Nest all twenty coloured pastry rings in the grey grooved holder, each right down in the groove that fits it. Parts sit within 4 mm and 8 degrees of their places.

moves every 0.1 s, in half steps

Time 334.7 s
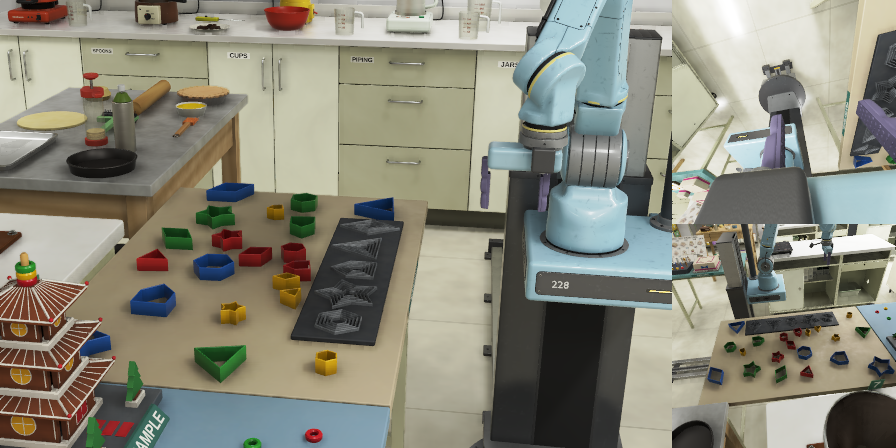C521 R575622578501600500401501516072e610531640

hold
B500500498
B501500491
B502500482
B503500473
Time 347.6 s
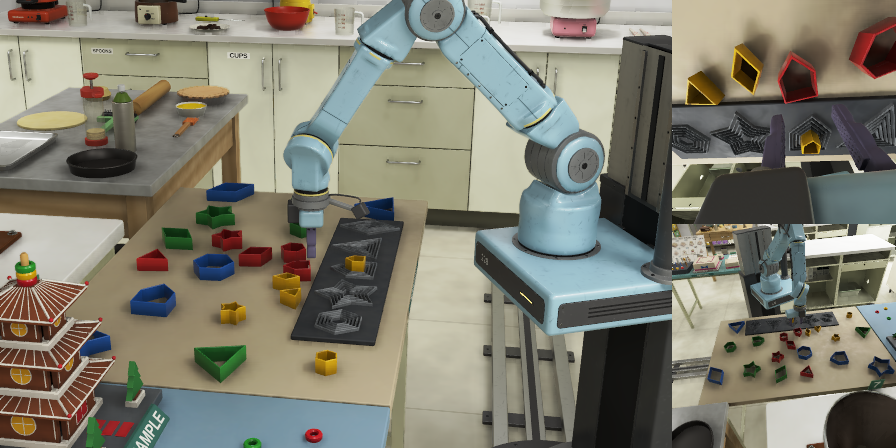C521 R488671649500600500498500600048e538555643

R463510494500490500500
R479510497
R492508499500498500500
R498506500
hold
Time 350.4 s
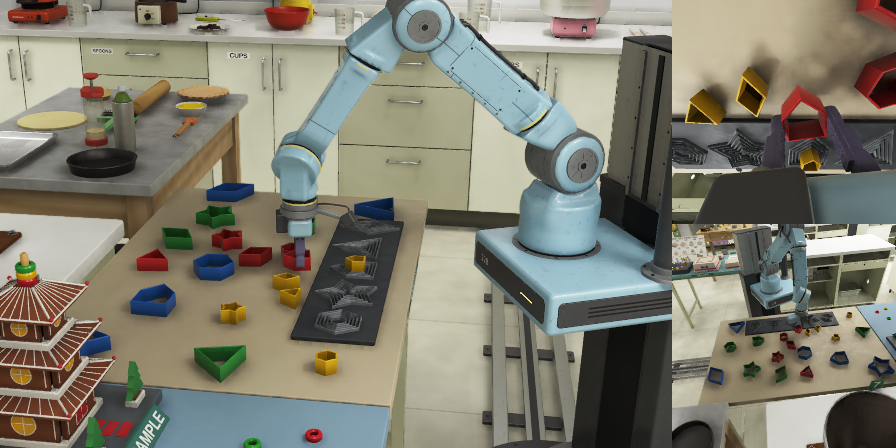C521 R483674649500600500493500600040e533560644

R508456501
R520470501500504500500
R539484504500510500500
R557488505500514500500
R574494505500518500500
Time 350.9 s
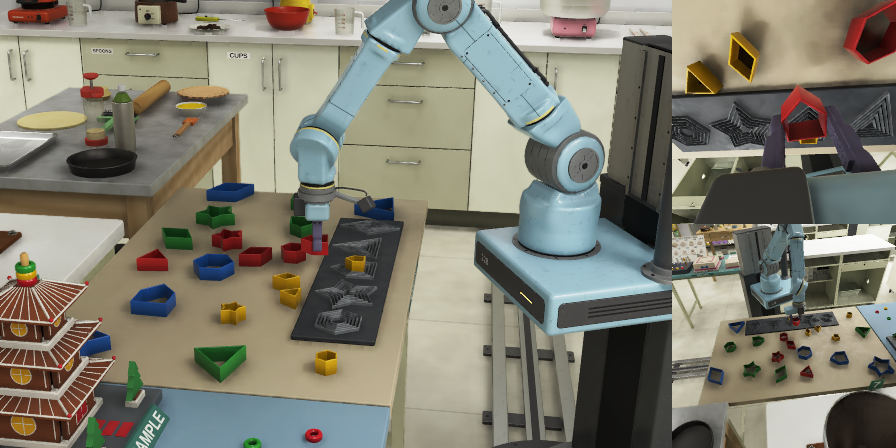C521 R493667650500600500501500600040e541552644

R582500506500520498500
R574506505500516498500
R555510504500512500500
R535512503500508500500
R520510501500506500500
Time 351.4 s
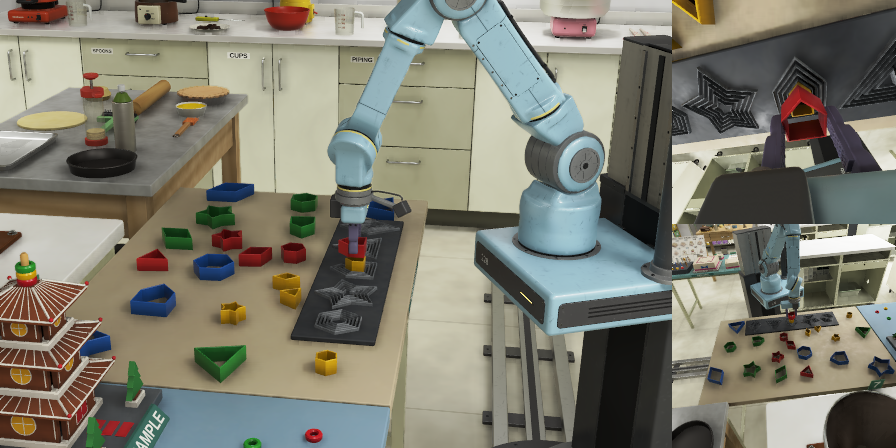C521 R508669651500600500513500599040e547547645

R508508501
R502506500
hold
hold
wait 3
R500512500
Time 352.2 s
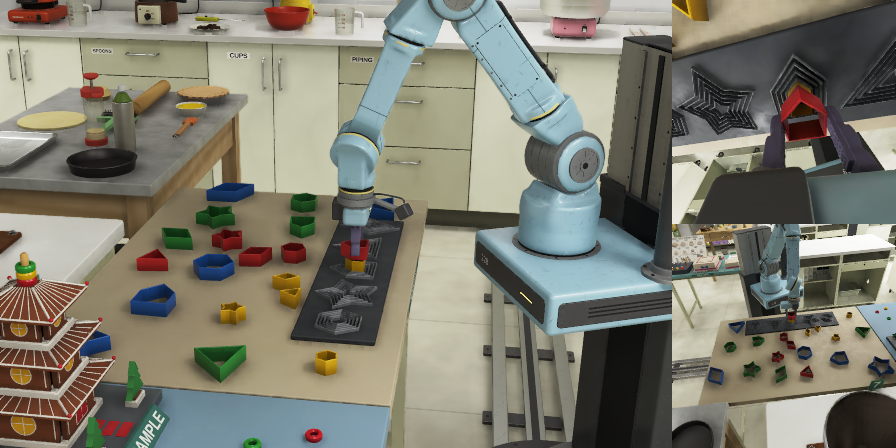C521 R509671651500600500515500599040e547547645

R500522500
R500530500
R500530500
R500526500
R500518500
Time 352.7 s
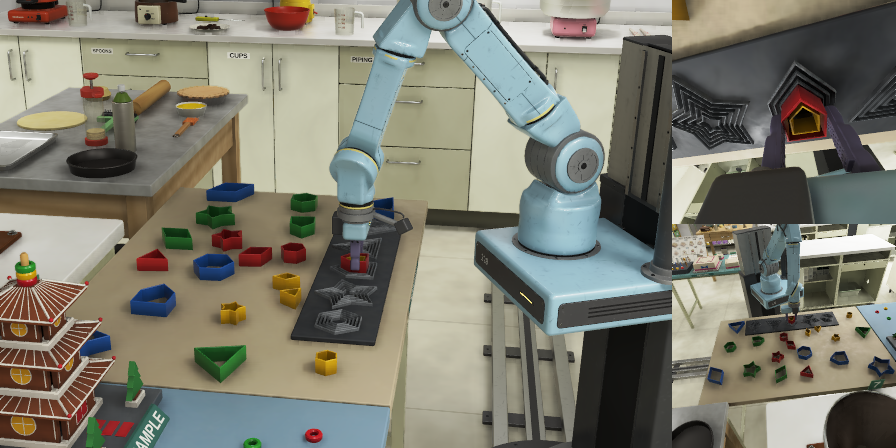C521 R509678651500600500515500599040e541552646

hold
R500504500
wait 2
R500500500500500500510
R500500500500500500505
R500498498
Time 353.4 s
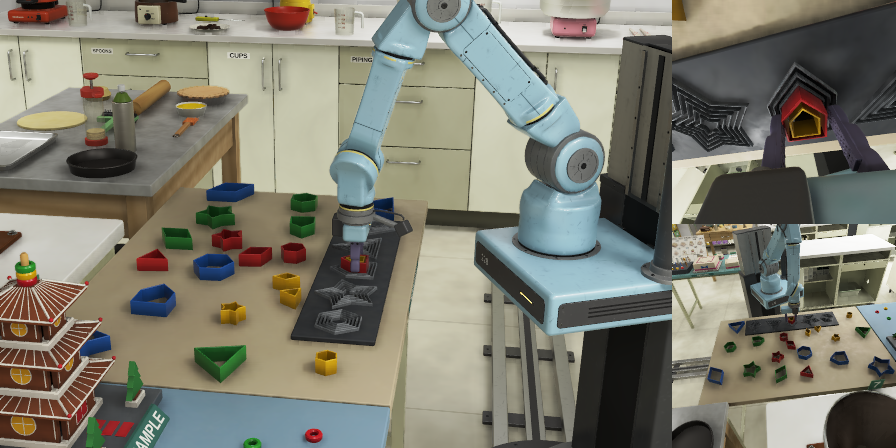C521 R509679651500600500515500599044e541552646

R500492498
R500476498
R500464498500498500500
R498468488
R496480472500496500500
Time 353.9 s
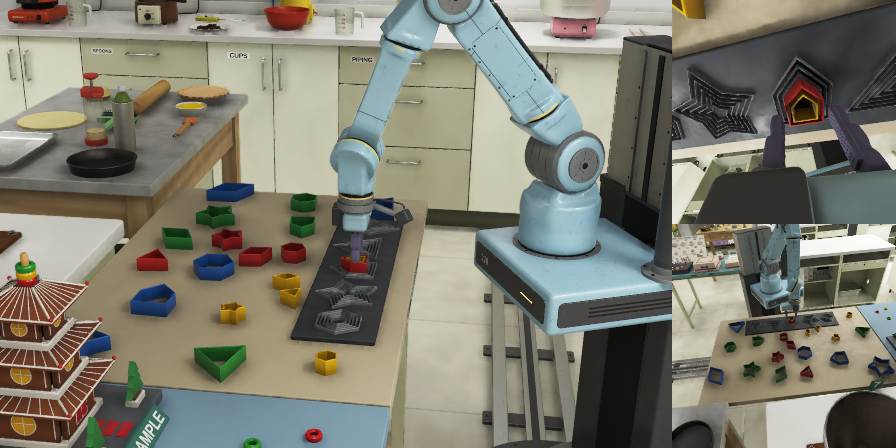C521 R509673651500600500514500599045e546549644

R494488446500492500500
R490490421500486500500
R487494399500484500500
R484498383500482500500
R485500377500480500500
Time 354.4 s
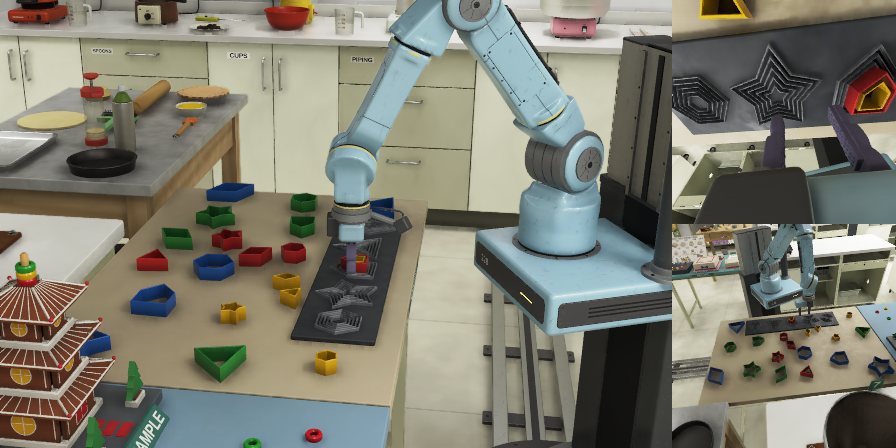C521 R506670628500600500502500600045e550550631

R485500373500480500500e517528427
R483500375500480500500e516532429
R483500375500480500500
R483500375500480500500
R485500375498480500500
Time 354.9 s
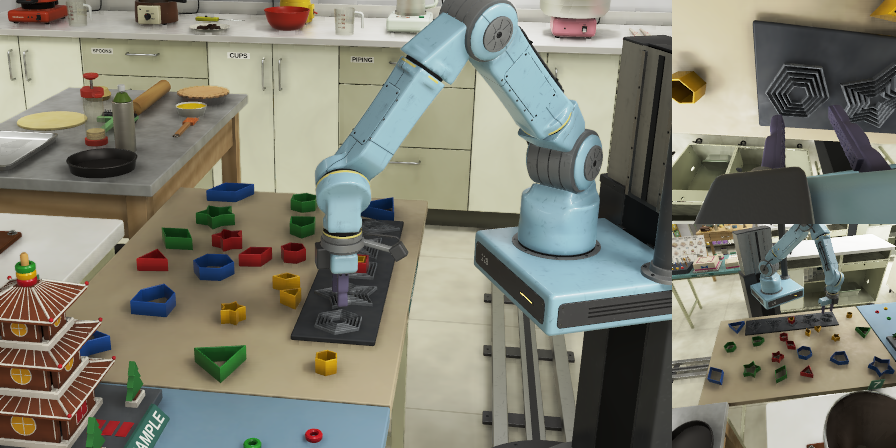C521 R502670594500600500483500599045e554559613

R486502379498480500500
R485504389500482500500
R487506403500484500500
R489508427500488500500
R493510453498492500500
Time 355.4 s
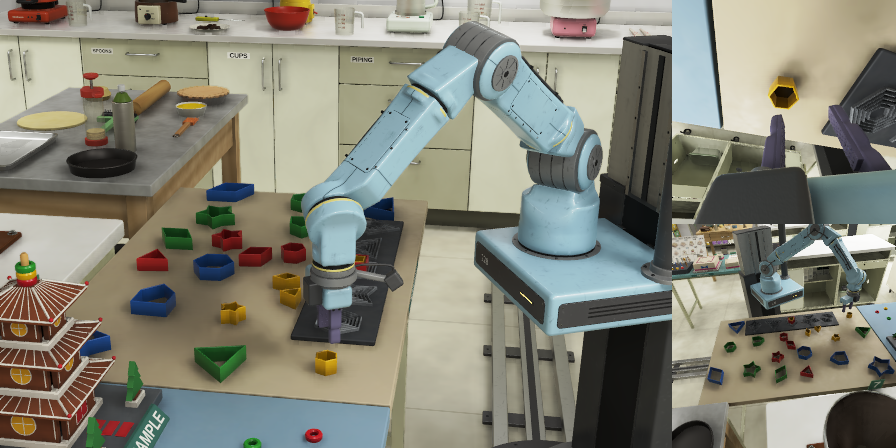C521 R499671566501600500467500595045e553571601

R496512474
R499508490
R499504496
hold
hold
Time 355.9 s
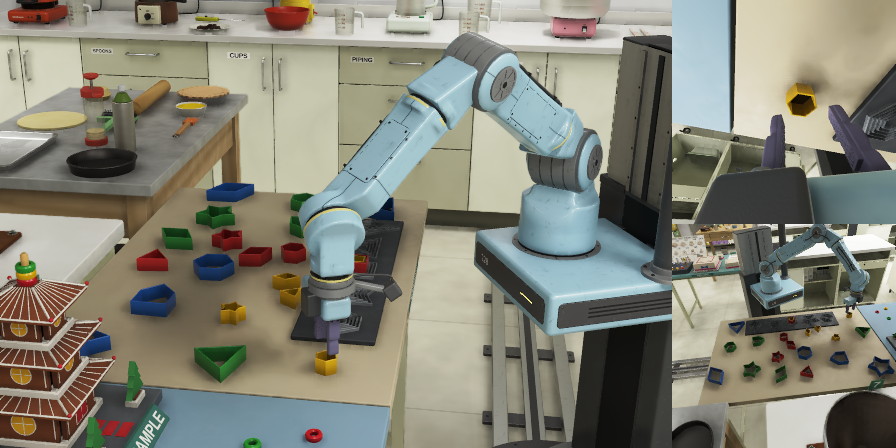C521 R498673562501600500466501594045e553574599

R500506502500490500495
R502510502500484500500
R502516502500486500500
R502520502500490500500
R502524502500494500500
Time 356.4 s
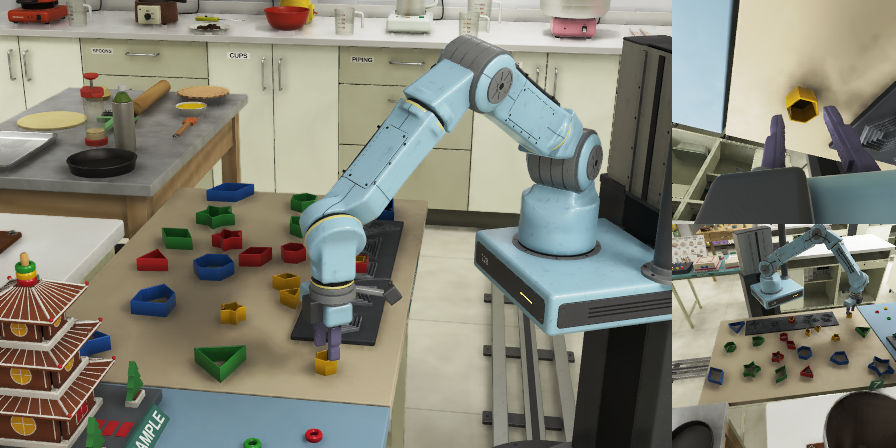C521 R499676562501600500457501590040e551575600

R500524500
R498520502
R499514504
R500508502
hold
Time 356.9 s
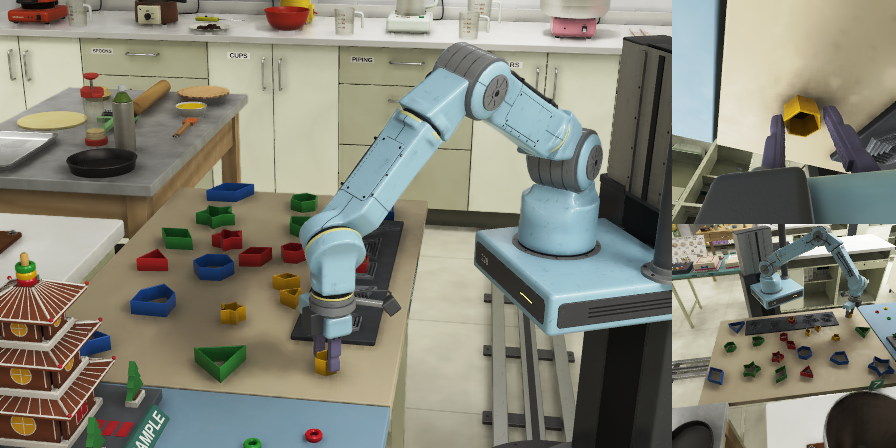C521 R499681563501600500456501590040e550577599

R500500500
hold
R500500500500500500489
hold
hold
hold
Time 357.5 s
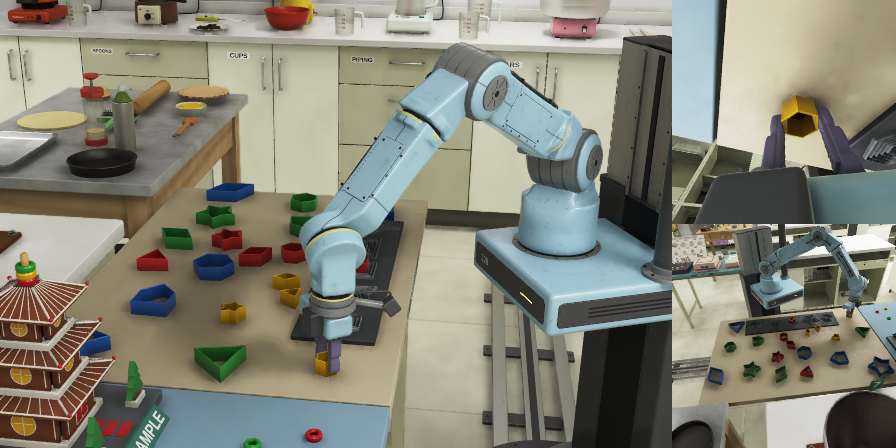C521 R499681563501600500456501590032e550577599

hold
R500500500500500500495
hold
hold
R500490500
R500476500
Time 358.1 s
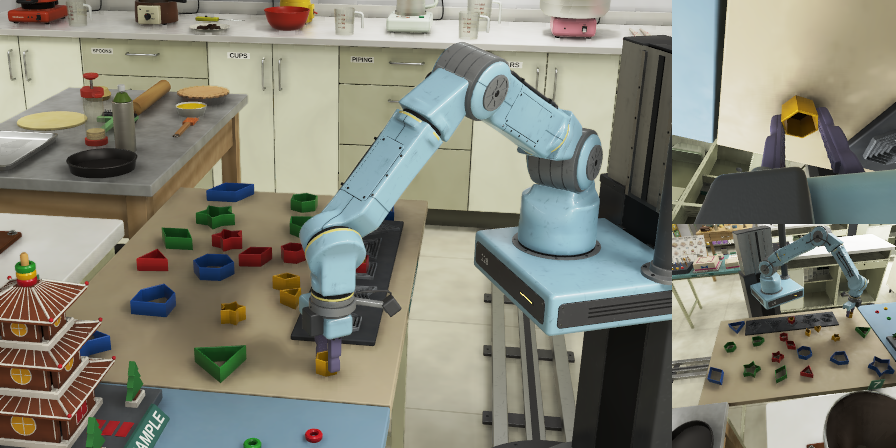C521 R499680563501600500456501590032e550577599

R500462500
R501456504
R500458514
R504466528500502500500
R506474554
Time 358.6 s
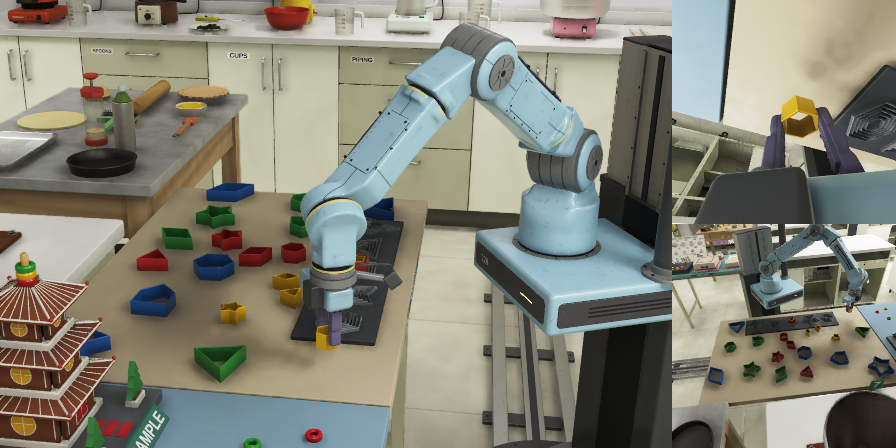C521 R499671565501600499456501590032e553570603

R510482577500504500500
R513490601500506500500e507454544
R514498609502506500500
R514504595
R510510577500504498500
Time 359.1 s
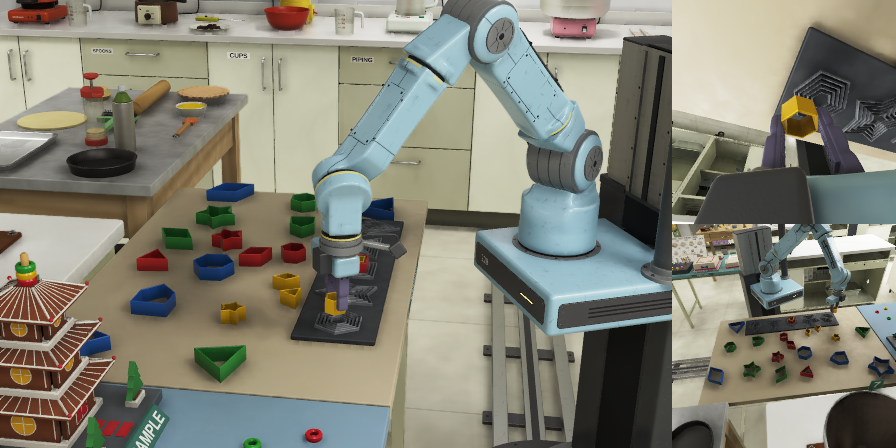C521 R502668591500600500460500592032e554558615

R507512549
R504510526
R501508510
R499506504
hold
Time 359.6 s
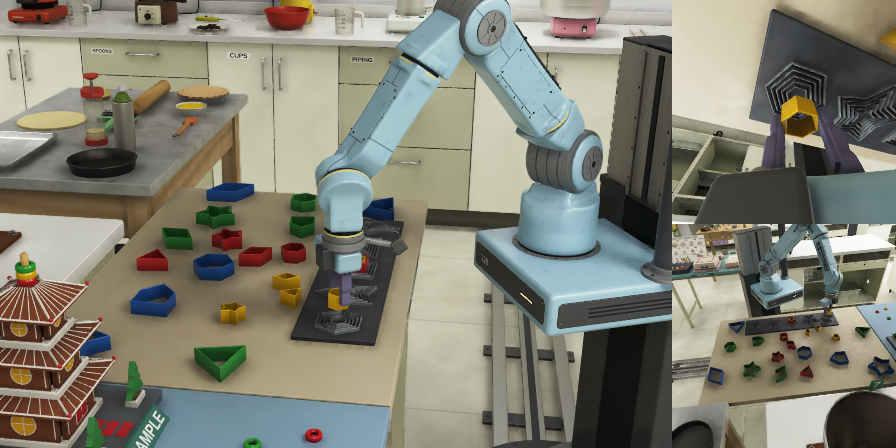C521 R503671598501600499461501592032e552557618

hold
hold
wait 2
R500512500
R500524500
R500530500
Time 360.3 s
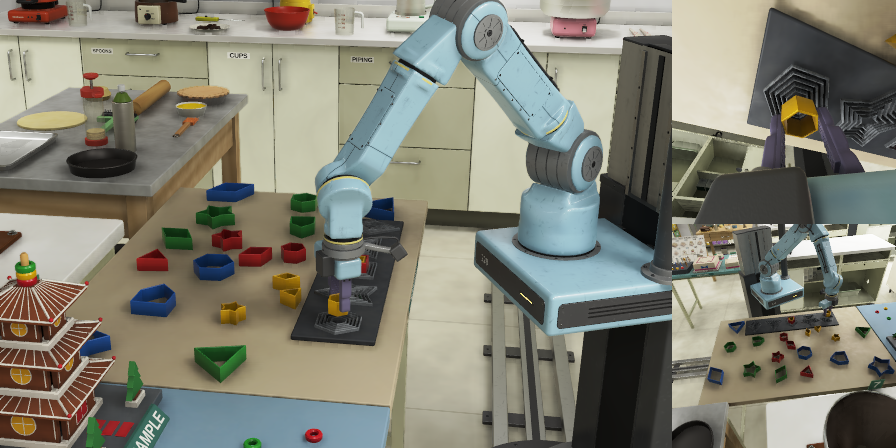C521 R503674598501600499461501592032e550558617

R500530500
R500526500
R500518500
R500510500
hold
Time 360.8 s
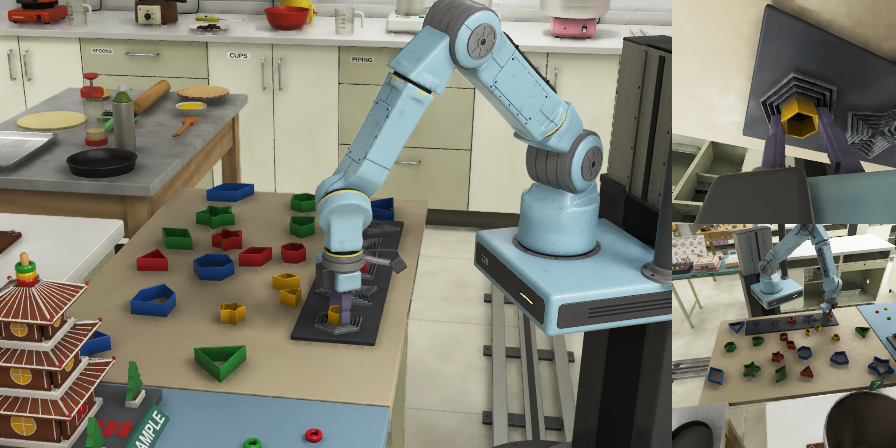C521 R503679598501600499461501592032e548562616

hold
R500502500500500500510
R500500500500500500509
R500498498
R502490498
R502476500
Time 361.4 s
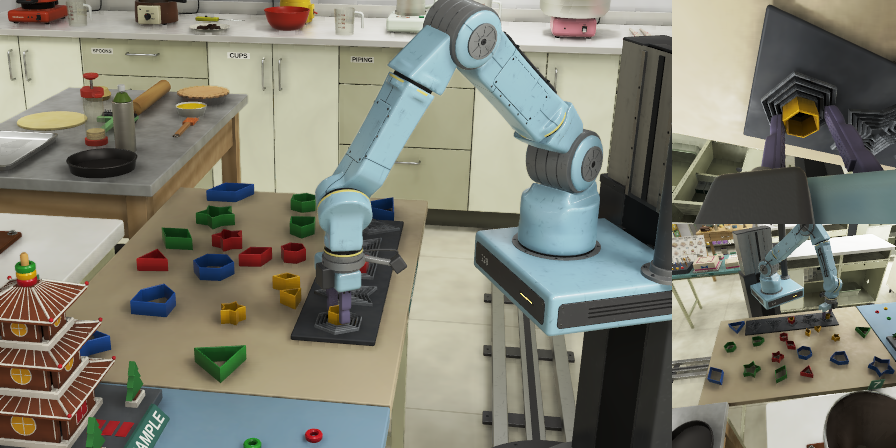C521 R503678598501600500461501592041e548561616

R500462502
R493466507500502500500
R482478515
R466488531500504500500
R455490547500506500500
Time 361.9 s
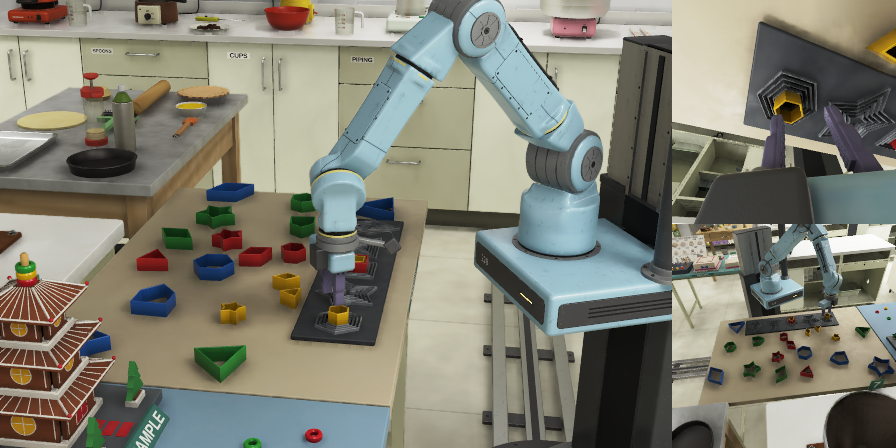C521 R499671602501600499463501593041e549558620

R444496559500508500500
R439502564500510500500
R444506557500510500500
R456508543500506502500
R474510526500504502500
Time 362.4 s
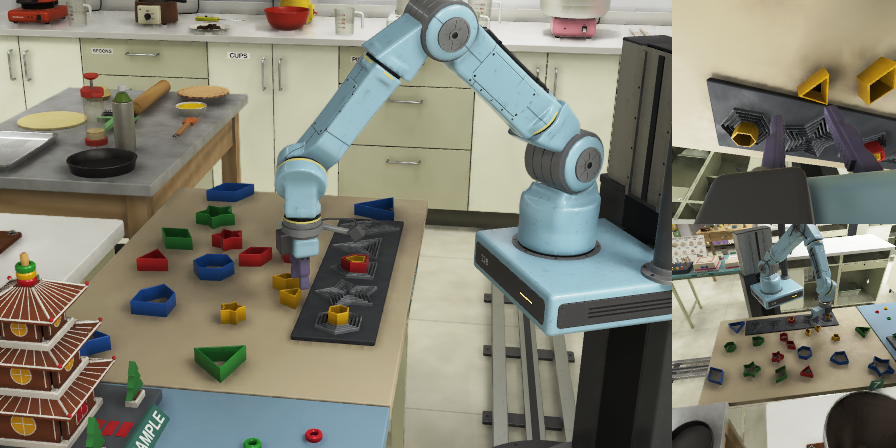C521 R485671616501600499470501595041e540561628

R485510519
R493508507
R498504502
R500502500
hold
hold
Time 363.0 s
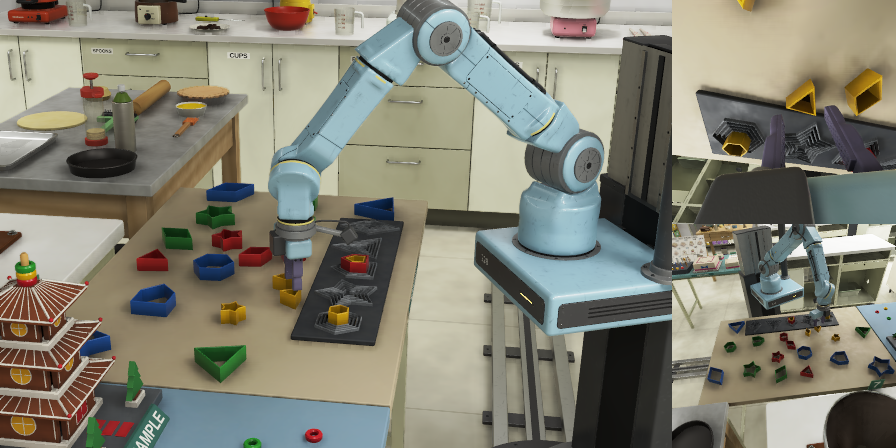C521 R483673619500600499471501596041e538562629

R500510498
R500520500
R500528500
R500530500
R500526502
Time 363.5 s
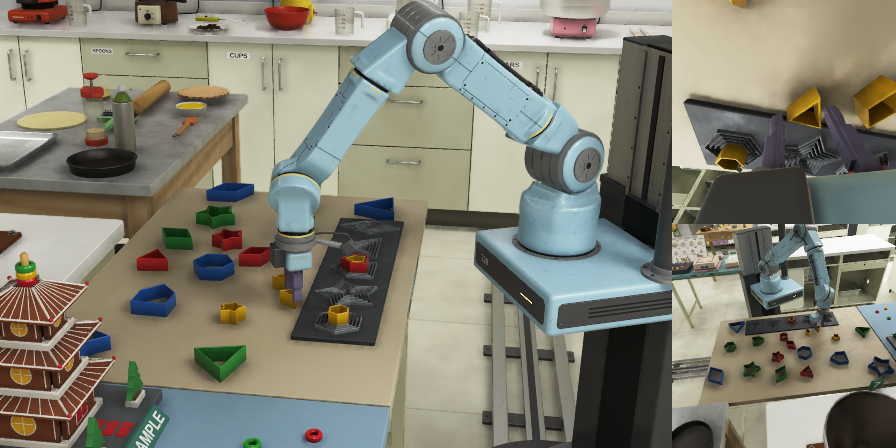C521 R483679619500600499471501596041e535566628

R499518504
hold
hold
R500500500
hold
R500500500500500500489
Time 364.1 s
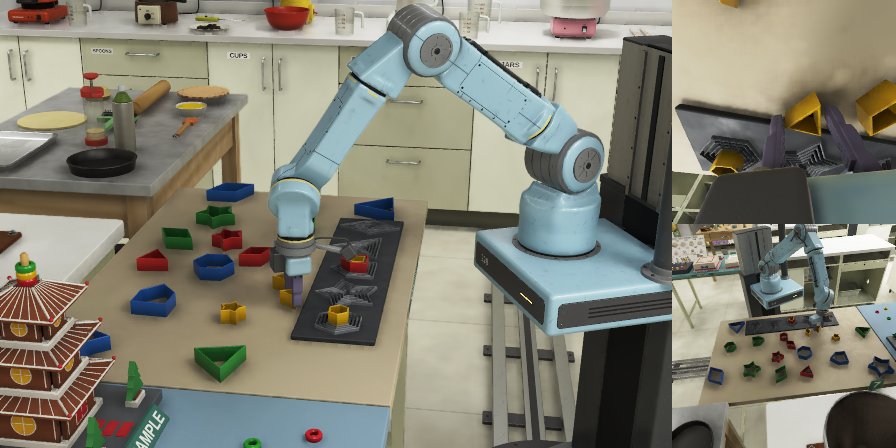C521 R483681619500600499471501596041e534567628

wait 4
R500500500500500500496
hold
hold
R500488500
R500472500
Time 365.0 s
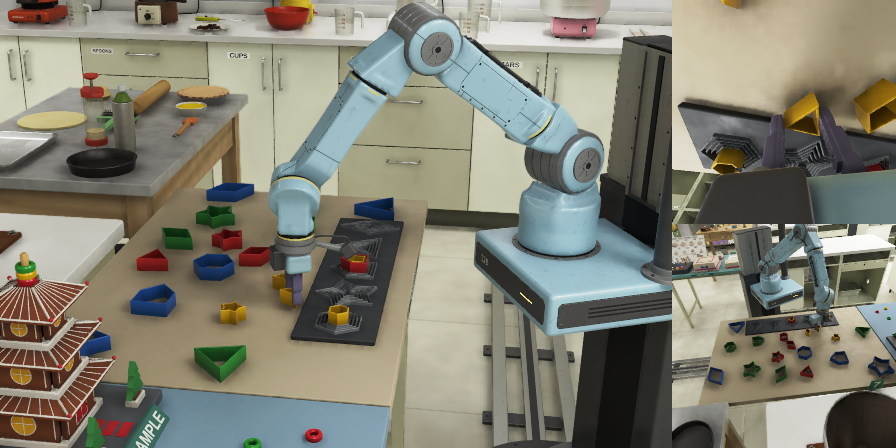C521 R483680619500600499471501596033e535566628

R500454500
R502446502
R506454511
R513470522
R522484541
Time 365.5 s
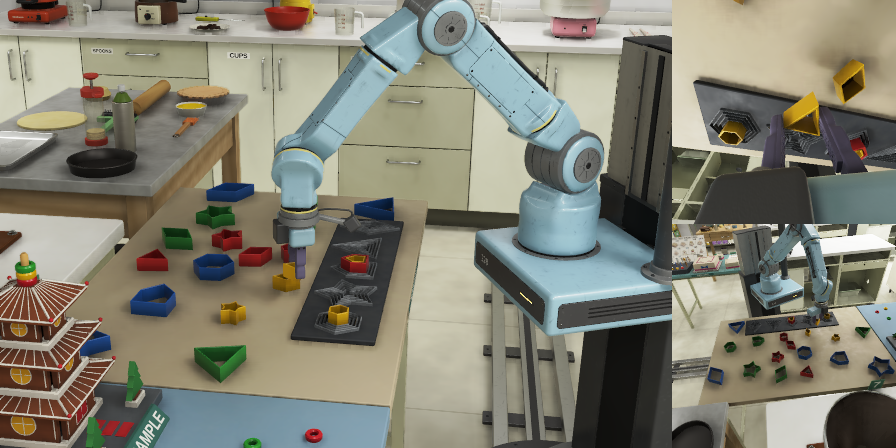C521 R484669622500600499471501596033e540559631

R533488560500498500500e517470530
R544494578
R552498591500496500500
R555500597
R555500597500498498500
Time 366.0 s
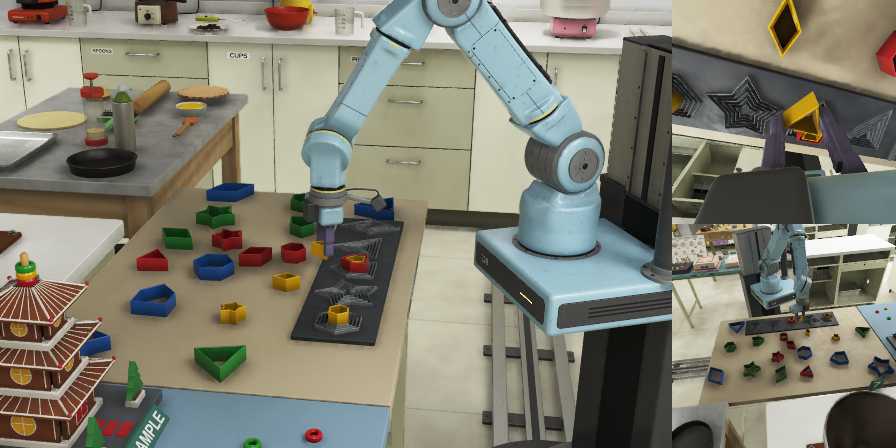C521 R496667643500600499469501595033e544550644

R552500593500498498500
R553500597500496500500
R553500595
R552502591502498500500
R544506576502498500500
